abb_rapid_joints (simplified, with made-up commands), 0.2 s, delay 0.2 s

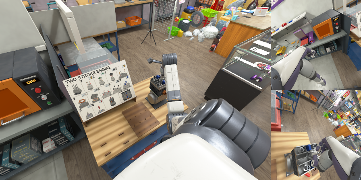R joints 15 24 40 94 0 -85 13, 446 -642 272, -1 0 -100, 56 -83 -1, 7, tips 18 31 107, 18 63 108, 6 43 74, -10 40 64, -22 39 59. L joints -11 65 51 118 83 -95 15, 395 467 514, 0 -17 -98, -100 -1 0, 96, tips 15 12 123, 21 -106 124, 4 -106 125, -13 -107 122, -28 -104 102. Torso joints 914. Base. Head -44 47. Camera 107 -55 825, 49 -48 -73, -70 -72 0
T_ROB_R: MoveAbsJ [14.7,24.0,40.2,93.8,-0.4,-84.8,13.1], v10, fine, tool0;
T_ROB_R: g_MoveTo 6.7;
T_ROB_R: Set_thumb [17.7,31.4,106.5];
T_ROB_R: Set_index [18.0,63.1,107.9];
T_ROB_R: Set_middle [6.5,43.0,73.5];
T_ROB_R: Set_ring [-9.9,39.8,64.2];
T_ROB_R: Set_little [-21.6,39.3,59.2];
T_ROB_L: MoveAbsJ [-11.5,65.1,50.6,118.0,83.0,-95.3,15.2], v10, fine, tool0;
T_ROB_L: g_MoveTo 96.0;
T_ROB_L: Set_thumb [15.0,12.0,123.1];
T_ROB_L: Set_index [21.1,-105.6,124.2];
T_ROB_L: Set_middle [4.0,-106.2,125.3];
T_ROB_L: Set_ring [-12.6,-106.9,121.5];
T_ROB_L: Set_little [-28.2,-104.4,102.2];
Set_torso [913.7];
Set_base [0.0,0.0,0.0];
Set_head [-44.1,46.9];

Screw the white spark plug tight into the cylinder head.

T_ROB_R: MoveAbsJ [9.6,37.2,42.3,81.3,42.9,-83.7,-35.1], v300, fine, tool0;
T_ROB_R: g_MoveTo 6.5;
T_ROB_R: Set_thumb [17.6,31.5,106.5];
T_ROB_R: Set_index [18.1,62.8,107.8];
T_ROB_R: Set_middle [6.5,43.2,73.2];
T_ROB_R: Set_ring [-9.8,39.5,64.9];
T_ROB_R: Set_little [-20.9,38.9,59.5];
T_ROB_L: MoveAbsJ [-11.5,65.2,50.5,117.9,83.0,-95.3,15.2], v10, fine, tool0;
Set_base [0.0,-0.1,0.0];
